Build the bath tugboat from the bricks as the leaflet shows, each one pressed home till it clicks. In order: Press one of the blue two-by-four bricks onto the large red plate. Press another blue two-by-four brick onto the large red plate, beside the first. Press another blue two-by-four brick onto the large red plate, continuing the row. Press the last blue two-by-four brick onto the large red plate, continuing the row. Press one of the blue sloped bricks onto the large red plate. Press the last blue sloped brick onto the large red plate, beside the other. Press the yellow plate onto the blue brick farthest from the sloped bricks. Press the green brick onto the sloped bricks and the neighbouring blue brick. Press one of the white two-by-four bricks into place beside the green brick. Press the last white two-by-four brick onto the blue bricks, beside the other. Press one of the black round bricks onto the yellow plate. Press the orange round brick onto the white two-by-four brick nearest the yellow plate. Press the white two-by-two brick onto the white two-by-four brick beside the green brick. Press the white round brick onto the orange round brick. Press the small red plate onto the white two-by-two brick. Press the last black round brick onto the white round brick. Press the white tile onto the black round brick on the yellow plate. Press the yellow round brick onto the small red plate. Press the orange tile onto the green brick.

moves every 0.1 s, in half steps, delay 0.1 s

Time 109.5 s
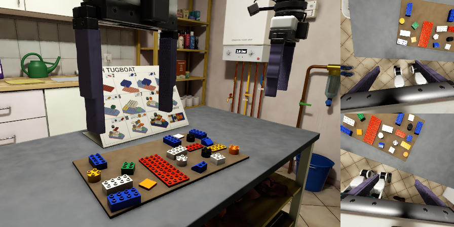C515 R567523397500600500558500581128e641452407 L486524331500600500558500581128e470462258

hold
B502500505
B506500519
B512500536
R496500500 B517501551
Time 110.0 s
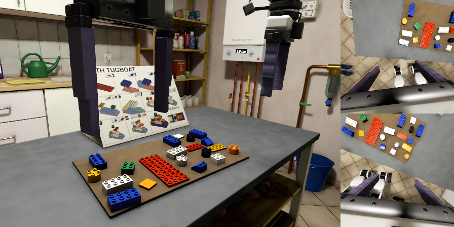C515 R562523397500600500555500583128e638452409 L484524328500600500555500584128e470462256

L496502498 B520501561
R497500499 B521501565
B520501561
B517501552
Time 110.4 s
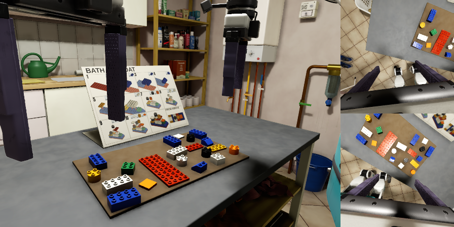C515 R534523395500600500539500592128e609451420 L470525313500600500539500592128e471462240

B512501539
L503498501 B507500522
R504500500
L502498503
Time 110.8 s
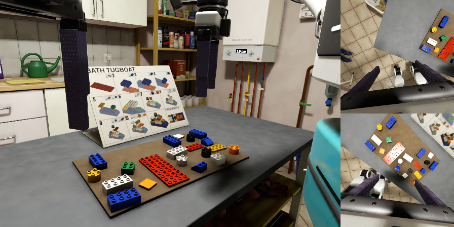C515 R520523391500600500529500596128e587451424 L464525303500600500529500596128e473462228

hold
R500500500
hold
hold
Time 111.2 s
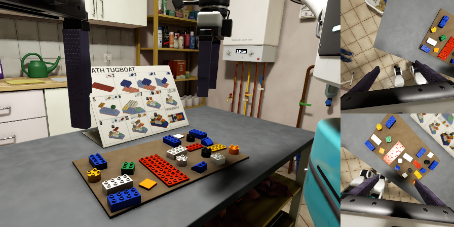C515 R521523391500600500530500595128e588452424 L465524304500600500530500595128e473462229

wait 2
R499500503498504501500
R499500510497508502500
R499502514498512504500
R499504519496518505500e522518506
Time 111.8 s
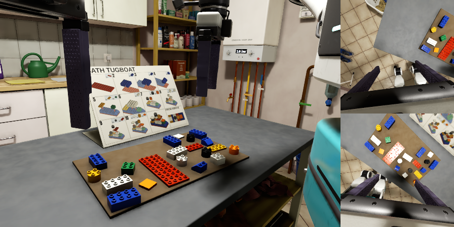C515 R521523392499600499532501595128e589453425 L465524304500600500530500595128e473462229

R498506524491522505500e527524507
R497508527490526506500e529534511
R497512527488530507500e529544511
R495516526485532506500e529554513
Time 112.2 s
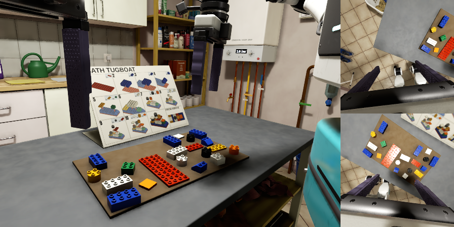C515 R520525397495600493547508588128e595459427 L465524304500600500530500595128e473462229

R493522523482532506500e524560514
R490528518480534505500e519564512
R485534511477534504500
R479540500475530501500
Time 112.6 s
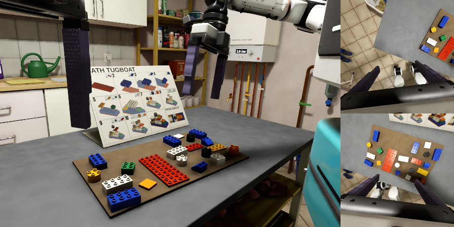C515 R518529402487598482567522571128e600472430 L465524304500600500530500595128e473462229

R472544488476526498500e487574510
R465548476475524496500e474584511
R458548464476520495500e460584507
R448544451478514494500e445574505
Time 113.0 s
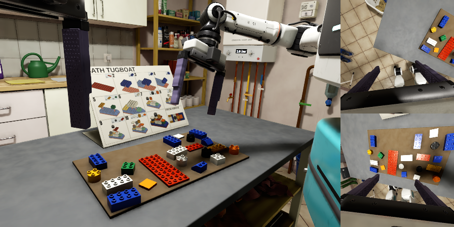C515 R514537401483593468579532553128e598491432 L465524304500600500530500595128e473462229

R446542439481510491500e431568501
R444538428485506490500e419558496
R445534421489500490500e410542493
R444528417496498489500e405530488
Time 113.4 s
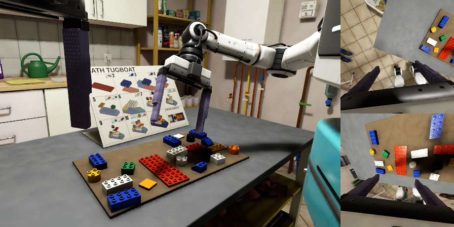C515 R501548387485588454586534538128e583506432 L465524304500600500530500595128e473462229

R449524416500496488500e402520483
R455520420507494489500e400504480
R459518426513492490500e401488477
R462514434517492493500e405478472
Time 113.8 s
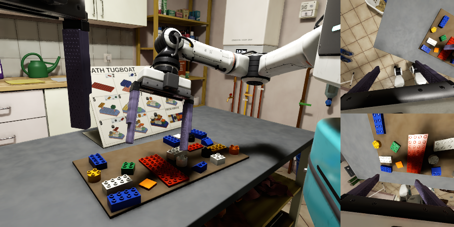C515 R490553369496589454587526541128e561510429 L465524304500600500530500595128e473462229

R466512446520492495500e413470470
R472510456524494498500e421462468
R474510467527496498500e430460467
R475506477525496499500e440456468
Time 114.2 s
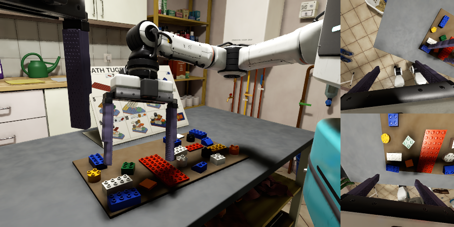C515 R483556356502595469586514550128e541504422 L465524304500600500530500595128e473462229

R478504485524498502500e450460469
R479502492525498504500e458460471
R483502498523498503500e462460471
R485498502518500503500e472468477
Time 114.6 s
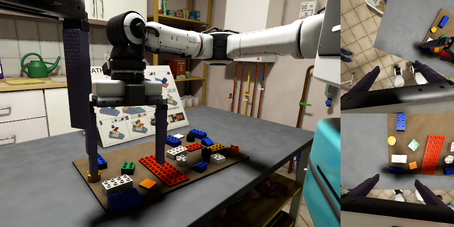C515 R478557353503599485585506553128e529495414 L465524304500600500530500595128e473462229

R488498503514500504500e480476482
R490498503509500504500e489482490
R494500501505500501500
hold
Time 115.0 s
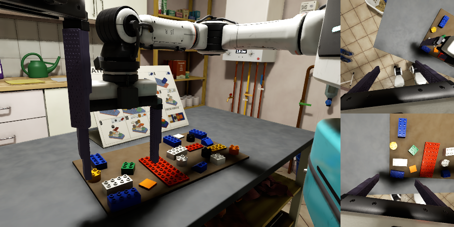C515 R475557353500600499584500554128e524489410 L465524304500600500530500595128e473462229

hold
hold
R502518499500500500460
R502538499500500500460
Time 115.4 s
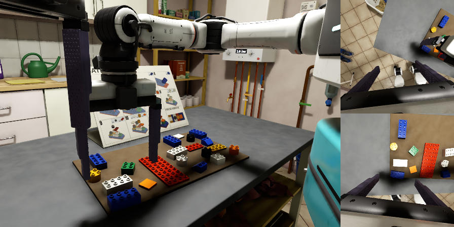C515 R475557353500600500584500554128e524489410 L465524304500600500530500595128e473462229

R501550497500500500460
R501550497
R501536497498500501460
R502518499498498501480
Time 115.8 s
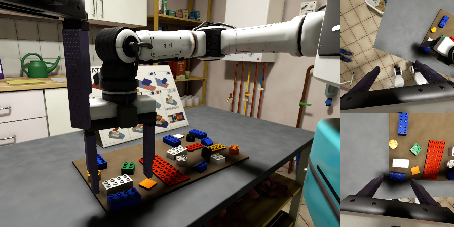C515 R475565353500600500584500554101e524493409 L465524304500600500530500595128e473462229

hold
hold
R500500500
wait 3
R500510500502502499500
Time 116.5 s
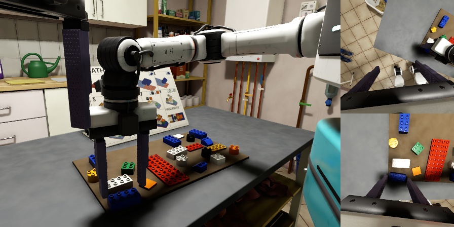C515 R475569353500600499584500554070e524495410 L465524304500600500530500595128e473462229

R501518502
R501516502
R501510502
hold
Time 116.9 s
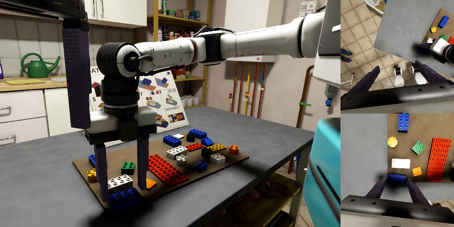C515 R475572353500600500584500554070e524496409 L465524304500600500530500595128e473462229

hold
hold
R500498500500500500460
R500498500500500500460
R500500500500500500460
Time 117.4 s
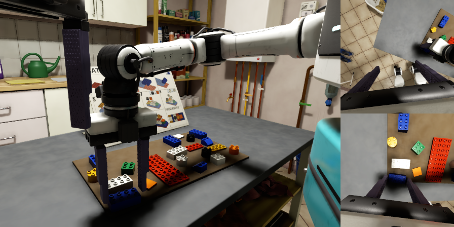C515 R475572353500600500584500554070e524496409 L465524304500600500530500595128e473462229

hold
hold
R500504500500500500460
R500502500500500500470
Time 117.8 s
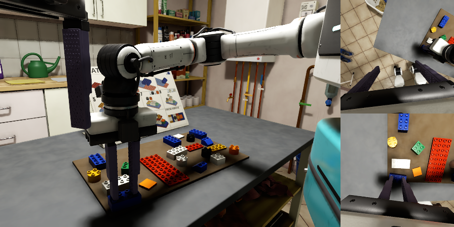C515 R475572353500600500584500553030e524496409 L465524304500600500530500595128e473462229

hold
hold
hold
hold
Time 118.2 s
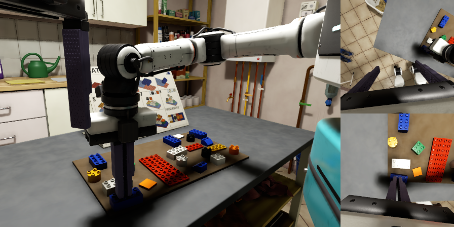C515 R475572353500600500585500553000e524496409 L465524304500600500530500595128e473462229

hold
R501492502
R501476502500500500500
R501460513
R507456535500498500500
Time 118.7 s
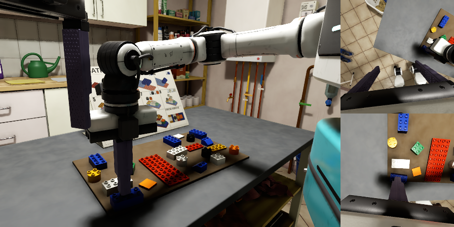C515 R475570353500600500584500553000e524495410 L465524304500600500530500595128e473462229

R511460563
R518470589500496500500
R519480604500496500500
R521490611500496500500
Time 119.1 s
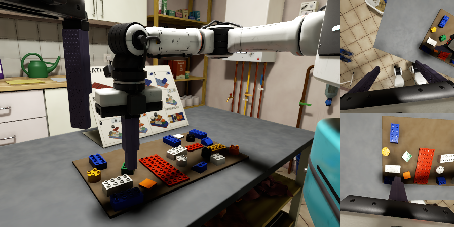C515 R478562366500600500584500555000e532491418 L465524304500600500530500595128e473462229

R521502608500494500500
R521512603
R519522591502496499500
R513534574502496499500e537502515
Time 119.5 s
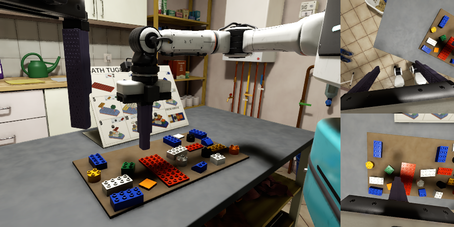C515 R482561389499600499582501558000e548491427 L465524304500600500530500595128e473462229

R508534549
R503520526
R502510511
hold
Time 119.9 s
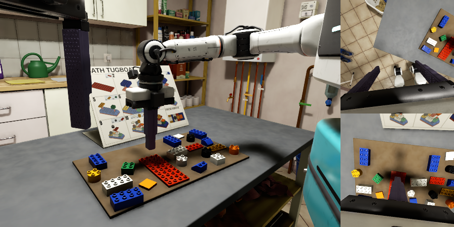C515 R484567401500600500580500559000e553492429 L465524304500600500530500595128e473462229

hold
hold
R498500489500500500540
R497500474500500500540
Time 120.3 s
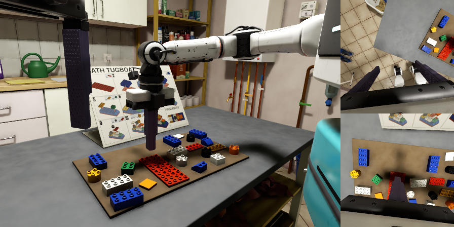C515 R484568401500600500581500559000e553492429 L465524304500600500530500595128e473462229

R490500443500502500540
R486498413500504500540
R482498390500504500540
R479498380500506500530
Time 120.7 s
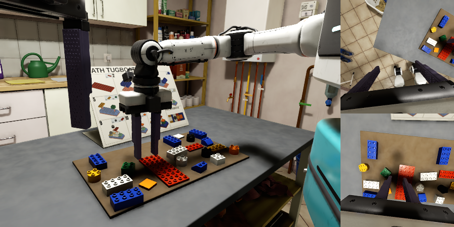C515 R482568387500600500582500558050e547493427 L465524304500600500530500595128e473462229

R479500380500506500500
R481500388498504501500
R484500410498504501500
R488500433e458494464
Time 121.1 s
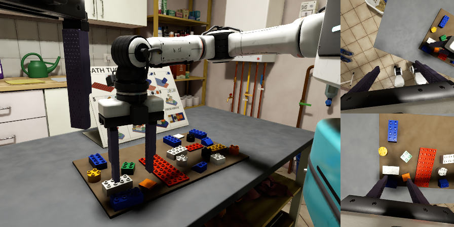C515 R478568362500600500584500555070e531494417 L465524304500600500530500595128e473462229

R493500460e475494477
R496498481
R499500494
hold
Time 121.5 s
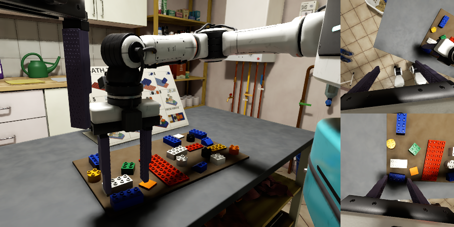C515 R476568354500600500584500554070e525494411 L465524304500600500530500595128e473462229

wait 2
R500508500500502500500
R499518498
R499524498
R500524500
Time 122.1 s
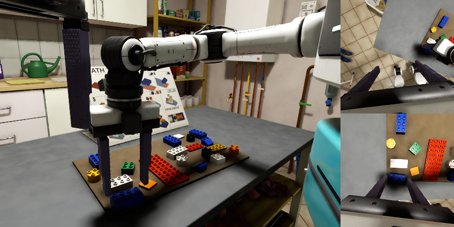C515 R476569354500600500585500553070e525495411 L465524304500600500530500595128e473462229

R500516500
R500506500
R500502500
hold
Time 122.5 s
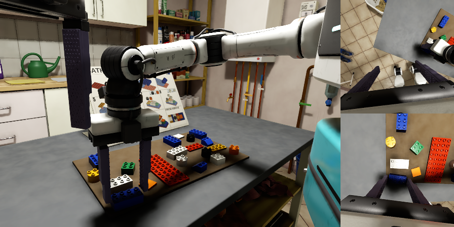C515 R476573354500600500585500553070e525496410 L465524304500600500530500595128e473462229

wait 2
R500498500500500500460
R500498500500500500460
R500500500500500500460
R500500500500500500460
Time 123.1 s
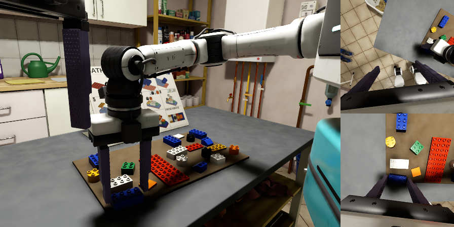C515 R476573354500600500585500553068e525496410 L465524304500600500530500595128e473462229

R500500500500500500490
R500500500500500500490
R500492500500500500490
R499474503
R502460515
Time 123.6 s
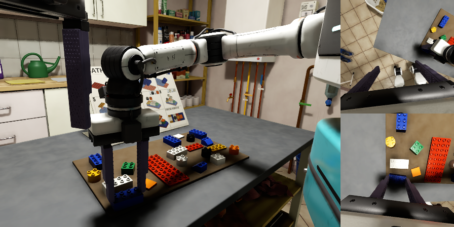C515 R476573354500600500585500553057e525496411 L465524304500600500530500595128e473462229

R507456535499498498500
R511462563
R516472590500496500500
R518484605502496499500
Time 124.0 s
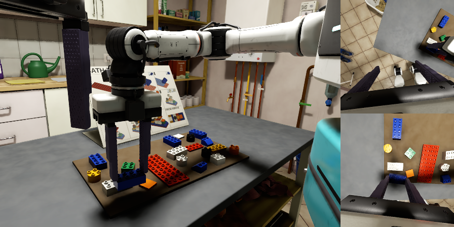C515 R477564359500600499584501554057e530492416 L465524304500600500530500595128e473462229

R518494610502496499500
R518504610502496499500
R519512604
R517522592500498500500
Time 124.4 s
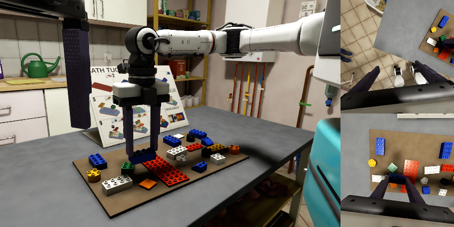C515 R481562385500600500582500557057e544491425 L465524304500600500530500595128e473462229

R513530574500498500500
R508530549502498499500
R503520526
R502510511
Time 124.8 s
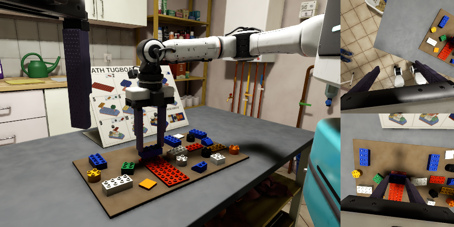C515 R484567401500600500581500558057e553493429 L465524304500600500530500595128e473462229

hold
hold
hold
R498504497
R498510497
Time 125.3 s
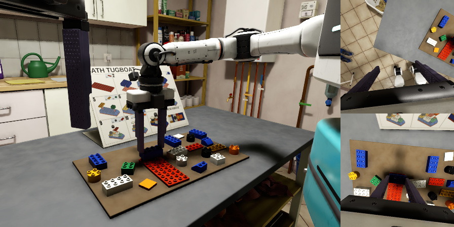C515 R484569403500600500581500558057e554493429 L465524304500600500530500595128e473462229

R500510500
R502506503
R500504504
R498502504
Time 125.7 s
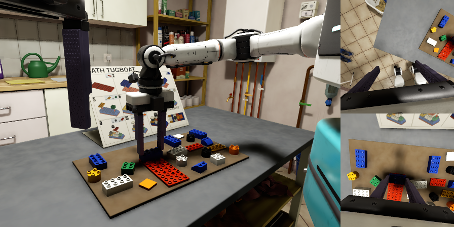C515 R484570402500600500581500558057e553494429 L465524304500600500530500595128e473462229

R499502498500500500500
R500506496
R500518496
R502532499e500504500
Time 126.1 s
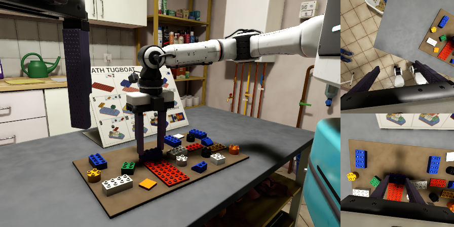C515 R484570403500600500581500558057e553494429 L465524304500600500530500595128e473462229

R502534499
hold
hold
R502514499
R502502499499500498510
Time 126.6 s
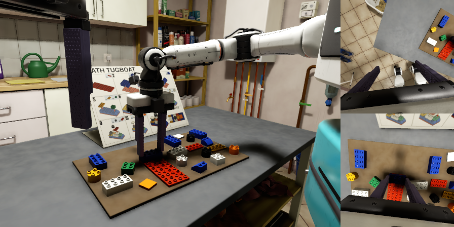C515 R484572403499600500581500558057e553494429 L465524303500600500530500595128e473462229

R502500499499500498509
hold
hold
R500496500
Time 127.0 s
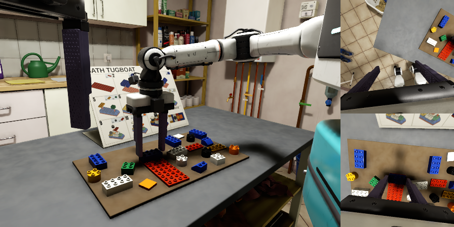C515 R484572403500600500581500558066e553494429 L465524304500600500530500595128e473462229

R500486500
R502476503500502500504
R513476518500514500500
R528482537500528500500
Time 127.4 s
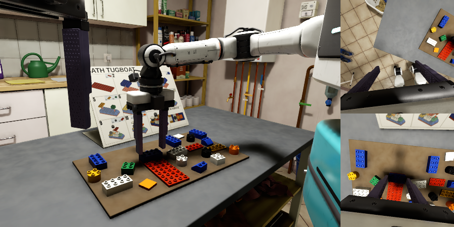C515 R484569403500600500582500558066e554493430 L465524304500600500530500595128e473462229

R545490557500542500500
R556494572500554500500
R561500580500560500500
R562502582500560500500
